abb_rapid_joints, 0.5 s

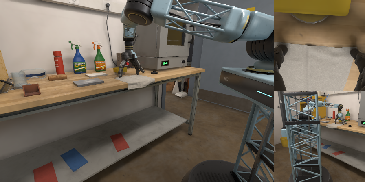R joints -1 73 -77 83 71 80 56, 669 -477 872, 0 0 -100, -70 -71 0, 144, tips 0 -85 176, 30 119 162, 0 83 178, -30 119 162. Torso joints 437. Camera 494 541 1053, 11 -95 -30, -99 -11 0
MoveAbsJ [-0.6,72.9,-77.2,83.0,71.2,79.8,55.6], vmax, fine, tool0;
g_MoveTo 144.2;
Set_thumb [0.0,-85.0,175.6];
Set_index [30.3,119.2,161.9];
Set_middle [0.0,82.6,177.5];
Set_ring [-30.3,118.7,162.2];
Set_torso [437.1];

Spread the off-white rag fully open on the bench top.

MoveAbsJ [2.6,73.8,-76.2,77.1,70.9,80.6,58.4], vmax, fine, tool0;
g_MoveTo 141.3;
Set_thumb [0.0,-83.3,176.5];
Set_index [30.3,123.2,158.1];
Set_middle [0.0,80.9,178.8];
Set_ring [-30.3,123.0,158.4];
